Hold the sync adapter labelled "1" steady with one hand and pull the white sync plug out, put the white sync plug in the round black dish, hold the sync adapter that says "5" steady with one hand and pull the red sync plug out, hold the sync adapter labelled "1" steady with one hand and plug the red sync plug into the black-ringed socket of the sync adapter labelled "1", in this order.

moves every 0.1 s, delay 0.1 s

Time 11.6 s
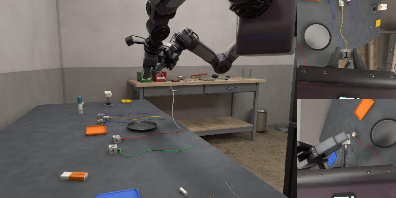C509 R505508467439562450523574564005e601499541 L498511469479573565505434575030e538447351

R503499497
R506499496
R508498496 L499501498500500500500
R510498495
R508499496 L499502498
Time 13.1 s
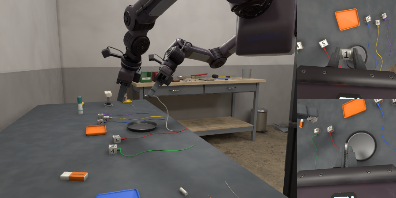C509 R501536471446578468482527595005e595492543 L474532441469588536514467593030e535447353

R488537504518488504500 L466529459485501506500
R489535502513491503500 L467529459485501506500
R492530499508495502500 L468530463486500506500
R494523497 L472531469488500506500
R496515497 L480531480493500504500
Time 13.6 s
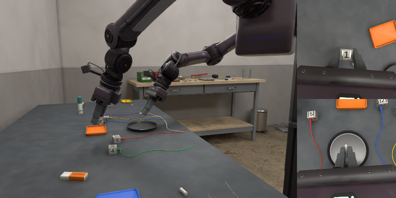C509 R494555473446582479465500594005e588488537 L454550419459591509517498598030e526450360

R499509497 L489529491497500502500e482510518
R500504498e501504496 L495522497e484507517
Re501503498 L497513500
R501500499
L501502499
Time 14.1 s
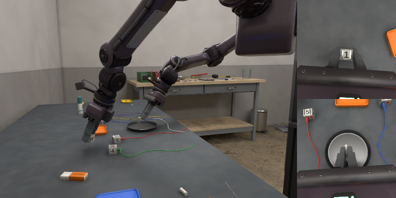C509 R493558472446581479465501594005e589490536 L450560417458590507517501599030e522453364

hold
hold
R499505498 L499504499
R498510498 L498508499
R497513497 L498512499
R496513497 L498513499
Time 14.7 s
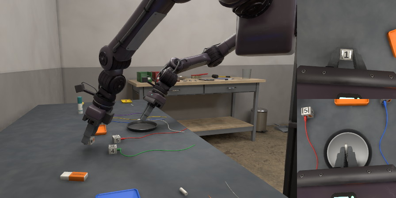C509 R492561472446582479465501594005e588490534 L449563417458590507517501599030e521454366

R497512496 L499512498
R499509497 L499509499
R500505498
hold
hold
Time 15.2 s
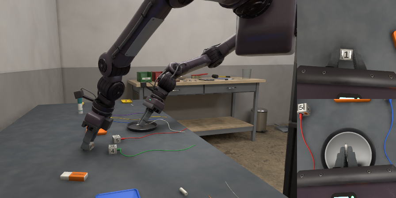C509 R491565471446581479465501594005e588491532 L449567417458590507517501599030e519455367

R500500499
R500500499500500500513 L500502499501500500517
hold
hold
L500501498
hold
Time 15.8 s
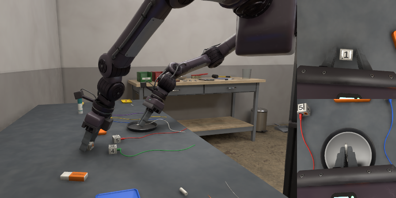C509 R491565471446581479465501594005e588491532 L449567417458590507517500599047e519455367

L501500498500500500500
hold
hold
R501499499 L500499499
R502493500 L501495499
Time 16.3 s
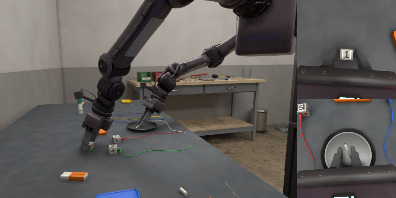C509 R491565471446581479465501594018e588491532 L449567417458590507517500599047e519455367

R505485501 L504488499
R511471500498501499500 L510478500500497500500
R517461499494501496500 L516472503500493500500
R520461495485503492500 L525479512500484500500
R521467490477504487500 L533492521500476499500
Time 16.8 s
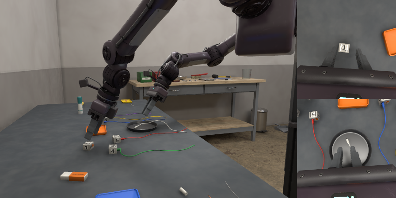C509 R498549471450582471468514594018e591490540 L456556420457590502504500600047e523452363

R520474487475505485500 L534499524500474499500
R517478487475505485500 L531502522500476500500
R515482487478504487500 L525505517500480500500
R513486489483503490500 L518508511500485500500
R509490492489502493500 L509510504500492500500
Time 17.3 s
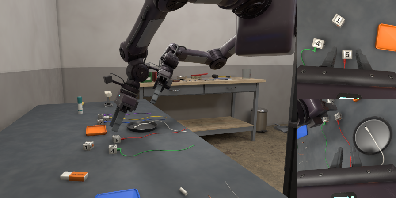C509 R506538467465574443483555582018e595493541 L470556431460590486467500594047e515456373

R505494495493501496500 L502510500
R502497497496500498500
R501500498499500499500 L500503498
L500501498
hold
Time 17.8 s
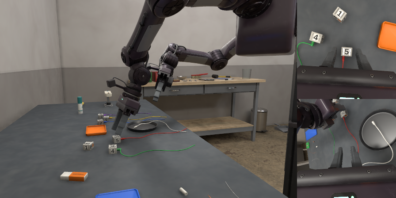C509 R508535465468571437488563577018e596494541 L471559432460590484463500593047e513458376

hold
hold
hold
hold
L500505498
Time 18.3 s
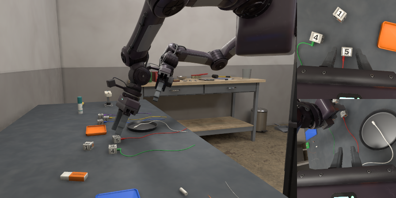C509 R508535465468571437488563577018e596494541 L471559432460590484463500593047e513458376

L499509497
L498513497
L497515497
L497513497
L499509497e494502512
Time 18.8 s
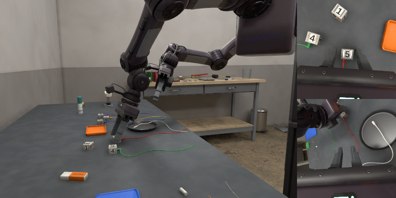C509 R508535465468571437488563577018e596494541 L470566431460590484463500593047e513461378

L500504498e494500511
Le496503509
hold
hold
L500501498500500500460
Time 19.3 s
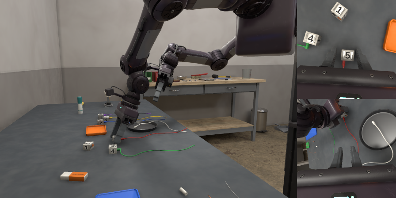C509 R508535465468571437488563577018e596494541 L470566431460590484463500593047e512460378

L500501498500500500460
L500500499500500500460
hold
hold
L501501498500500500465
hold
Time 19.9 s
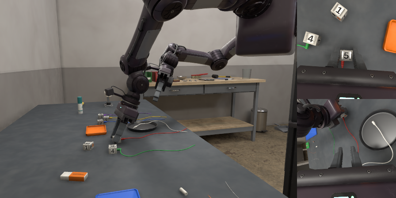C509 R508535465468571437488563577018e596494541 L470566431460590484463500593030e512460379

hold
L500500498
L502494499
L503486500501500500500
R502499498499500500500 L507474502502500500500
R503498497498500499500 L513464505505500500500
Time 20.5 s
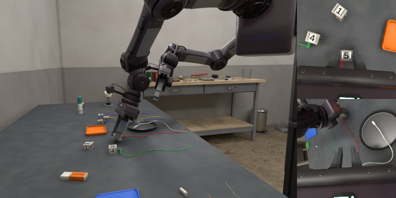C509 R508535465468571437488563577018e596495541 L471562431460591485463499593029e513458376

R503497497497501498500 L521464513514501502500
R504496496496501497500 L529471520523503503500
R505495495494501496500 L532478523528504503500
R506494495493501496500 L532484524530504503500
R505494496493502496500 L530486524530504503500
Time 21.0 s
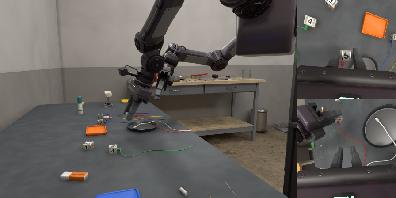C509 R510533464471567432492569572018e597495541 L483546440457589513466470589029e525451361

R504495497494502496500 L528486523528504503500
R503497497495501497500 L523488518524504503500
R502498497497500498500 L518490513519503503500
R502498497498500499500 L512494508513502502500
R502498497498500499500 L508497504508501501500
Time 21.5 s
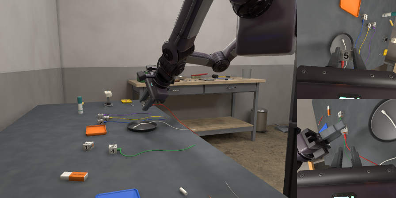C509 R512531463473562426498576565018e598497540 L496539452454571554474431568029e538444351

L505499500
hold
hold
hold
hold
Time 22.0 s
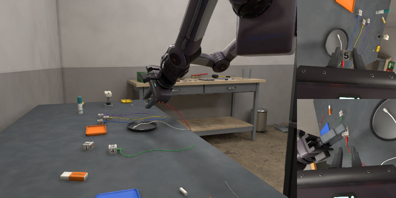C509 R512530463474560425499578563018e599497540 L499537454454566559476426563029e538444351

hold
hold
L501502498
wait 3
R499504494
R497508489500500499500
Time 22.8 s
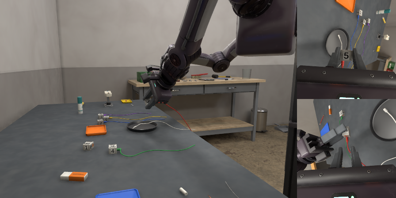C509 R512531462473560425499578563018e598497540 L499538454454566559476427563029e538444351

R496511484500499499500
R494513482501499499500
R495513483
R496511486500500500500
R498508489
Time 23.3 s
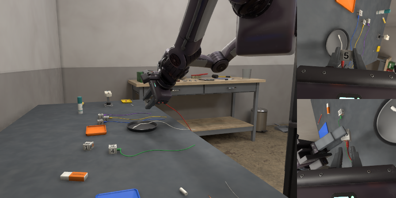C509 R509536454475561425499577563018e595497535 L498538454454566559476427563029e538444351

R499506492
R500504495
hold
hold
R500500499500500500482
hold
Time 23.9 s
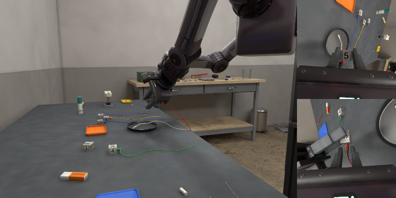C509 R508539452475561425499578563018e594498533 L499538454454566559476427563029e538444351

hold
hold
hold
hold
hold
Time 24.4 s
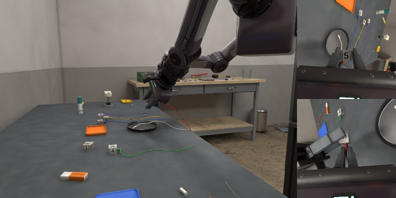C509 R508539452475561425499578563006e594498533 L499538454454566559476427563029e538444351

hold
R502499498e500500498
R504499498
R507499498
R509498499
R510498499
R509498500 L498502498
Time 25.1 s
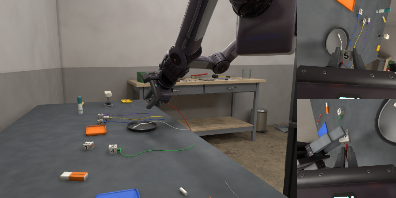C509 R510538452475561425499577563006e596499533 L499538454454566559476427563029e538444351

R506501501 L497503496498500500500
L493504493494499499500
L487508487487498498500
L480511482480498498500
R500500498 L475513478476498498500
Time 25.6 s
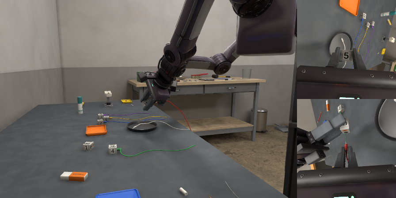C509 R513538453475561425499578563006e598500534 L495540451454573551474434570029e537444351

L472514475473497497500
L471513473471497497500
L470512473471497497500
L471516474473497498500e458518549
L474520477476497498500
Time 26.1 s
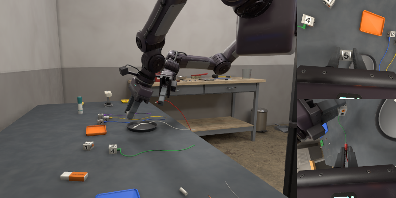C509 R513538453475561425499578563006e598500534 L479548437459591503467482593029e519453367

L481523484485498499500
L491526491493499499500
L496521495
L499513496
L500506497
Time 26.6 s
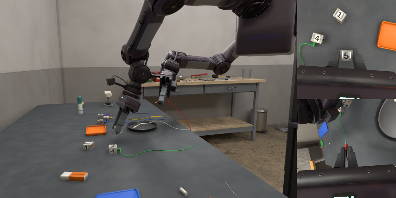C509 R513538453475561425499578563006e598500534 L471558432461591484464501593029e513458376

hold
L500501499
hold
hold
hold
L500500499
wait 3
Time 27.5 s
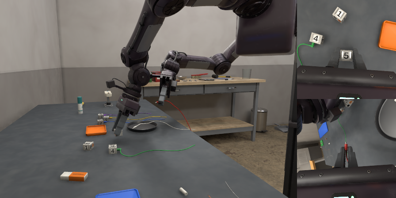C509 R513538453475561425499578563006e598500534 L471560431461591484465501593029e513458377

L500504498
L499508498
L498511498
L498513497
L498512497
L499509497
